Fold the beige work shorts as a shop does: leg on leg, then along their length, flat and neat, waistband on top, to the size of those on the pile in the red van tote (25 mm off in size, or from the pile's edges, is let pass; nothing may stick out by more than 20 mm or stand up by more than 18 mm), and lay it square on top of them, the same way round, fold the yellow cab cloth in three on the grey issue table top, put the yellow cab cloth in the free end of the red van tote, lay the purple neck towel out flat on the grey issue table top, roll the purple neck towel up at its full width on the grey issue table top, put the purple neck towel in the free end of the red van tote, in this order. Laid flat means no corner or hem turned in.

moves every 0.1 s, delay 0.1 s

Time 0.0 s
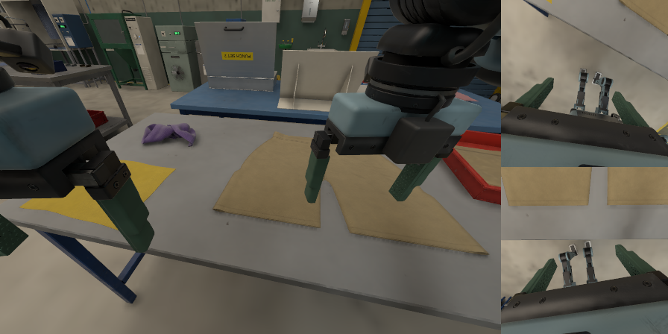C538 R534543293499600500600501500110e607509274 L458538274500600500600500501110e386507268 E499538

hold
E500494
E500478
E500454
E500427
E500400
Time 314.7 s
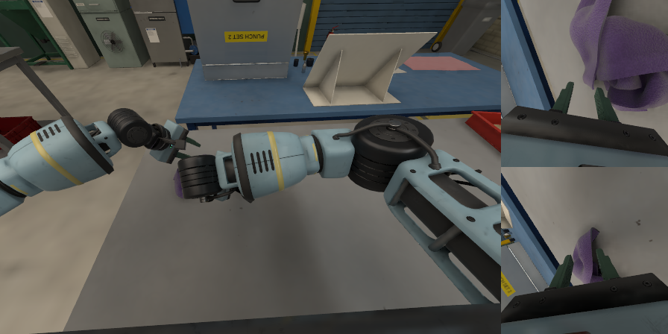C548 R490603338526573563472568432044e552549303 L451603364540578548450563440040e383559277 E497548

R502506504503500499500 L502510503504500497500
R502505503503500499500e498496500 L502508502503500498500
L501505501502500499500
hold
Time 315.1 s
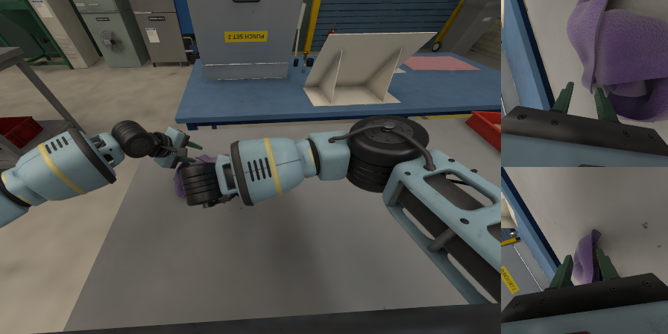C548 R491605340527570566473572436044e551549302 L452607365543574552453568444040e382563275 E497548

hold
hold
R501503502 L502502501
R502505505 L503503503
R503507507 L503505504
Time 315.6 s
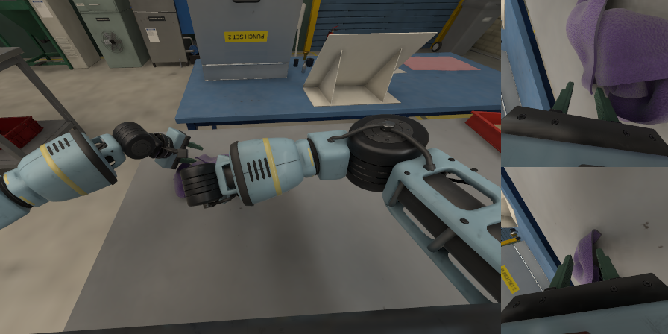C548 R491606340527570566473572436044e551548303 L453608365543573553453568444040e382564276 E497548

R503508508 L503506505
R503509508 L504507505
R504508508 L504506505
R503507508 L503505504
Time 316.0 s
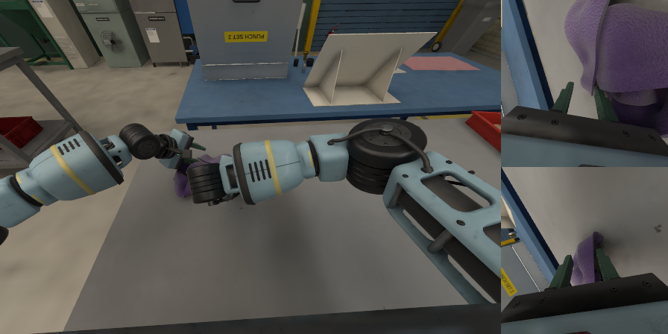C548 R493609343528570566473572436044e552550302 L454611367543573553453568444040e385565277 E497548

R502506506 L503504503
R501504503
hold
hold
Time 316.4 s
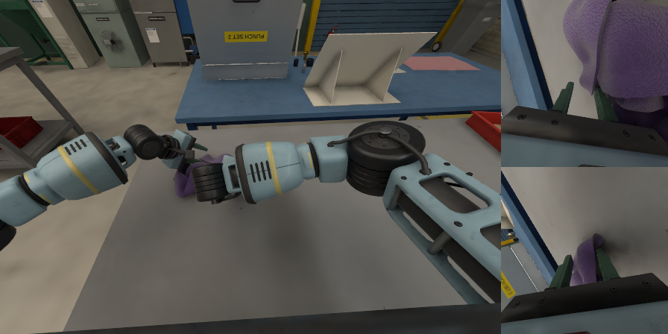C548 R494611346527570566473572436044e552551302 L455612368543573553453568444040e386566278 E497548

hold
R500500499500500500497 L499500500500500499497
R500501499 L499501499
R499501499500500500497 L499502499500500500497
R499501499 L500501499
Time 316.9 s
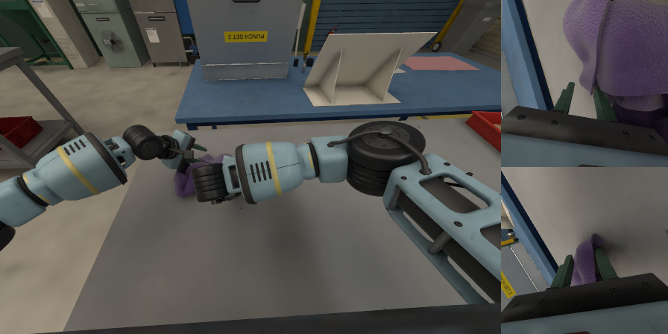C548 R494612345527570566473572436041e552551302 L455612368544573553454568444037e386566278 E497548

R499501498500500500497 L500501499500500500497
L499501499
R499501499500500500497 L499502499500500500497
R500502499
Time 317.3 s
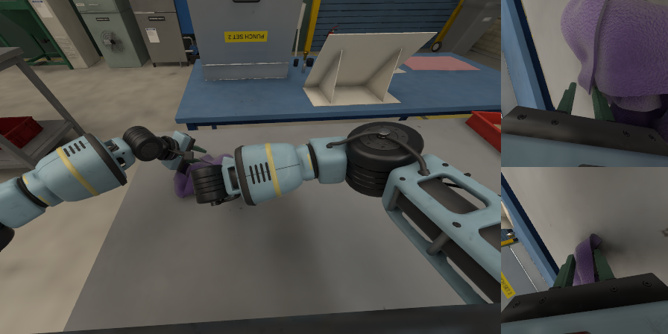C548 R493612345527570566473572436035e552552302 L455613367543573553453568444031e386566277 E497548

R500502498500500500497 L499502499500500500497
hold
R499501499500500500497 L499501499500500500497
R499501499 L499501499
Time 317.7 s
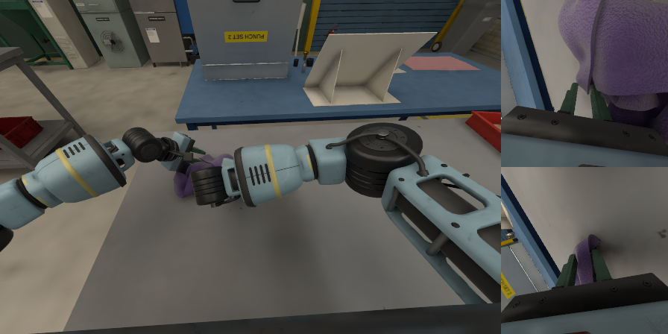C548 R493613344527570566473572436029e552552302 L454613367543573553453568444025e385566277 E497548

R499501498500500500497 L499502499500500500497
R499501498
R500502499500500500497 L499501499500500500497
R500502499 L499501499
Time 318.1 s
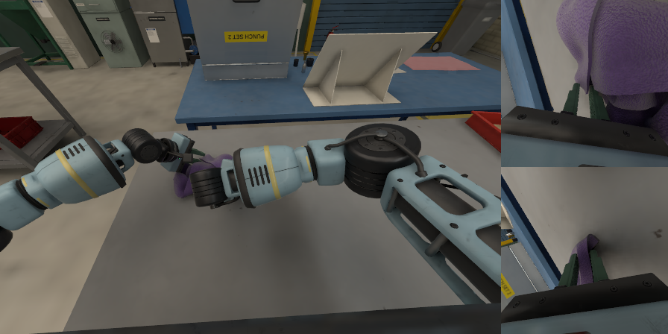C548 R493613344527570566473572436023e551552302 L454614367543573553453568444019e385567277 E497548

R500501499500500500497 L499502499500500500497
R499501499
R499501499500500500497 L499501499500500500497
R499501498 L499501499
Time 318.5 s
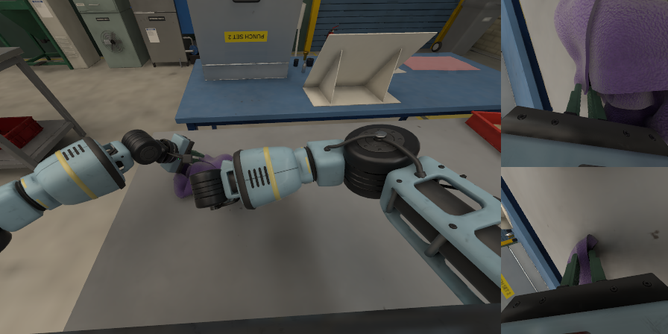C548 R493614343527570566473572436019e551553302 L454614366543573553453568444013e385567276 E497548

R500501499500500500497 L500501499500500500497
hold
R500500500500500500497 L500500500500500500497
R500500500
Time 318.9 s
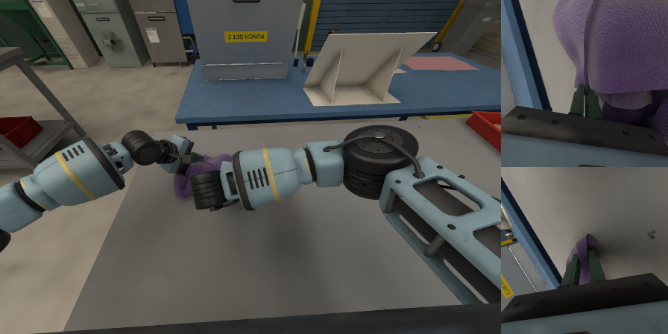C548 R492614343527570566473572436017e551553302 L453615366543573553453568444005e385567276 E497548

R500500500500500500493
hold
hold
L500500500500500500504
R500500500500500500494
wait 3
R500493499499499500500 L500493499499499501500
R501485499497498501500 L500485499498498502500
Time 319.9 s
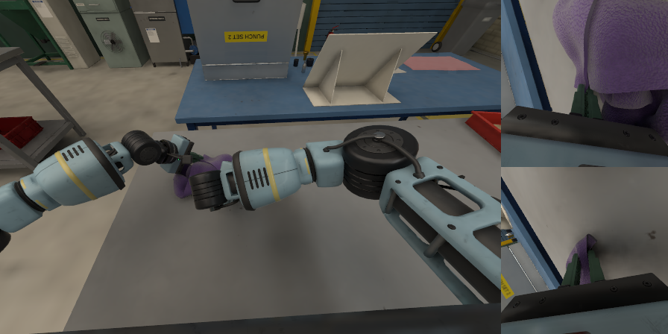C548 R492614343527570566473572436016e551553302 L453615366543573552453568444003e385567276 E497548

R502479498496498502500 L500477498497498503500e499484505
R503476498495498502500 L500475497496498503500
R503473499494497501500 L500472497495496503500
R503472500494497502500 L500472496494495504500
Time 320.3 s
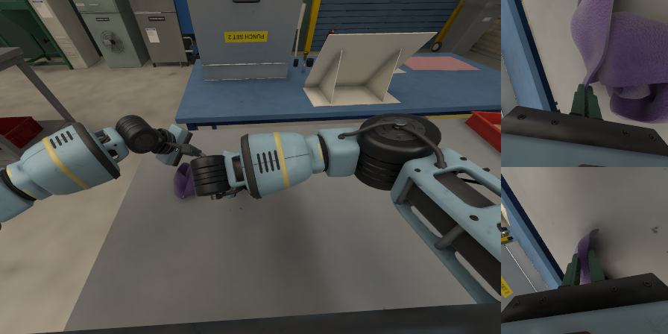C548 R493605342523575563474567430016e555548303 L453605365538577550453563439003e384562278 E497548

R505472500493497502500 L500471495494493504500
R507472500491496502500 L499471494493492504500
R508473502490496502500 L499473493493491504500
R509475502491497503500 L500474492493491504500
